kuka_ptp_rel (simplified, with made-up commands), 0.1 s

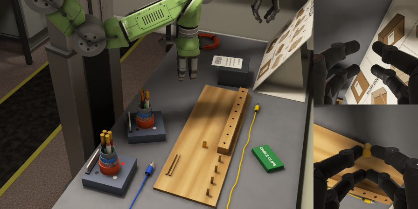R joints -47 -28 50 88 56 -142 -26, 299 38 963, 0 1 -100, -62 79 0, 8, tips 19 -10 147, 18 14 147, -18 7 146, -18 -7 146. L joints 54 38 -27 103 118 150 -81, 354 574 978, 0 0 -100, 82 58 0, 15, tips 18 16 147, 18 -15 147, -18 -15 147, -18 15 147. Torso joints 847. Base. Camera 794 -866 1626, -45 66 -61, 83 56 0

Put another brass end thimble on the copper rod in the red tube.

R: PTP_REL {A1 0.72, A2 -2.22, A3 0.73, A4 2.34, A5 1.33, A6 -1.60, A7 -3.46}
R: GRIP(0.0)
L: GRIP(15.2)
